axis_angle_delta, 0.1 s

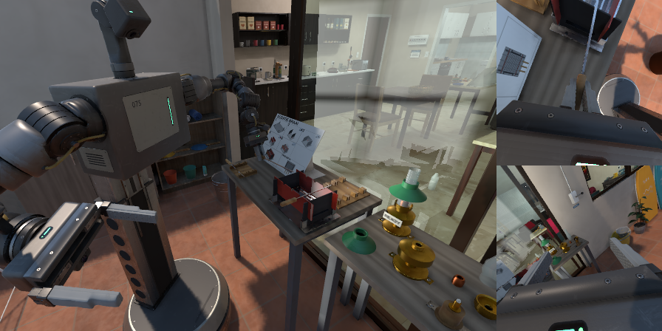R 444 -431 391, 93 32 -17, 28 -94 -21, 110. L 375 386 158, 36 -22 -90, -53 -85 0, 13. Base. Camera 683 -586 634, -33 83 -45, 94 34 -4

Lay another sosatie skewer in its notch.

right position: 0.0 0.0 0.0; rotation: 0.36 -0.42 0.83 0.1
left position: 3.8 -4.1 0.5; rotation: -0.02 -0.05 1.00 9.9; gripper: 0.0
base: 0.0 0.0 0.0
